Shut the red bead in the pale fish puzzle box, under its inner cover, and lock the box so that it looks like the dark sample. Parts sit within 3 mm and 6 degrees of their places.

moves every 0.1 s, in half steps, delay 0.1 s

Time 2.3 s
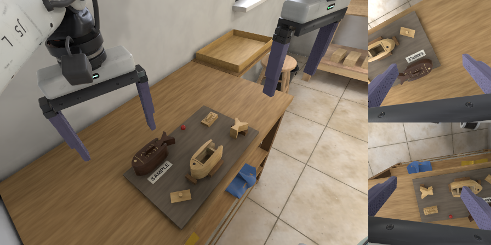C545 R555570346500600500414500449128e629515343 L460577315500600500414500449128e460522241

hold
B505500497
B518500491
B534500483
B544499478
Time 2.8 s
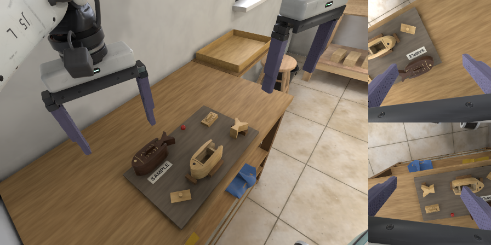C545 R555569350500600500413500451128e629515345 L459576321500600500413500451128e458522245

B545499478
L502500500 B536499483
B519500490
hold
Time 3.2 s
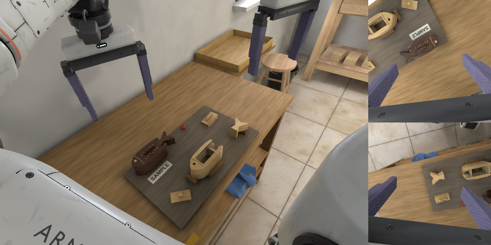C545 R552570368500600500410500456128e626515358 L456577345500600499410500456128e450522269

hold
hold
hold
hold
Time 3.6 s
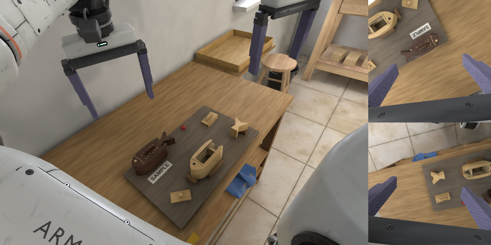C545 R553570367500600500410500456128e626515358 L456577344500600500410500456128e450522270

hold
R504502513 L510514512500496500460
R510506530 L521532525500494500460
R516508545 L531552539500490500460
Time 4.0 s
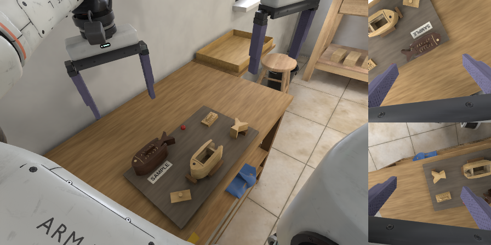C545 R553570369500600500410500456128e627515358 L457579346500600500411500455128e450522271

R517508551 L542564548500486500500
R514506542 L547574555500484500460
R510506530 L548578559502484500460
R506502515 L548578559502484500460e530524559
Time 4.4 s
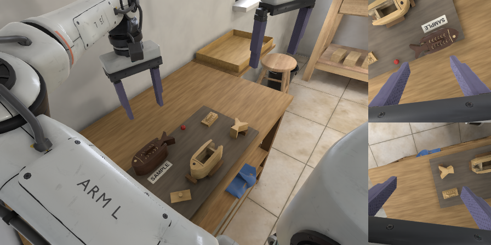C545 R557572378500600500410500456128e628518360 L466593357500600499416499445070e453526281

L550578560502482500474e536526562
L550576560502482500500e538534562
L548578559502484500500e542540561
L544576557502484498500
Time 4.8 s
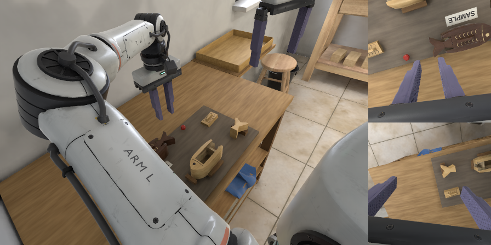C545 R557572379500600500410500456128e628518361 L477610370500600499424499435034e461532295

L543574553502486498500
L536572546502488500500
L529568537502490500500
L519554525502494500500
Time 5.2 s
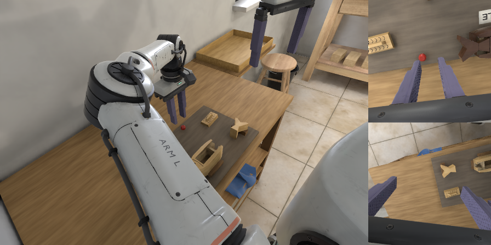C545 R557572379500600500410500456128e628519361 L486627380500600500431500428034e471543307

L508538513502496500500
R500500500 L503520505
hold
hold
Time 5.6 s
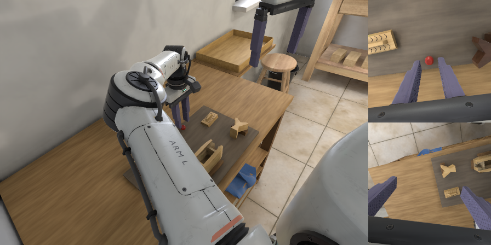C545 R557572379500600500410500456128e628519361 L488634383500600500433500426034e475549311

hold
L500512502
L500526502
L502532502
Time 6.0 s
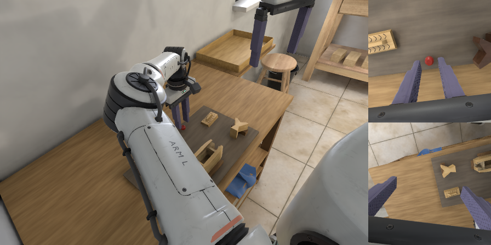C545 R557572379500600500410500456128e628519361 L488636383500600500433500426034e474550311

L500528500
L500516500
L500506500
hold
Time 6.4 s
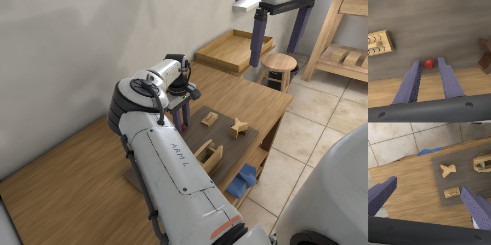C545 R557572379500600500410500456128e628519361 L488640383500600500433500426034e475553311

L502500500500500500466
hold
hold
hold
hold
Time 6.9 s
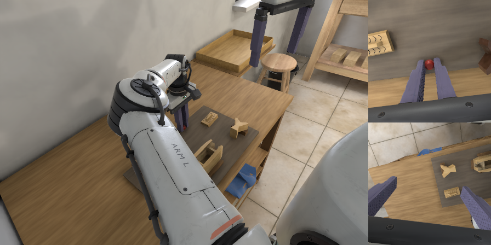C545 R557572379500600500410500456128e628519361 L488640383500600500433500426018e475553311

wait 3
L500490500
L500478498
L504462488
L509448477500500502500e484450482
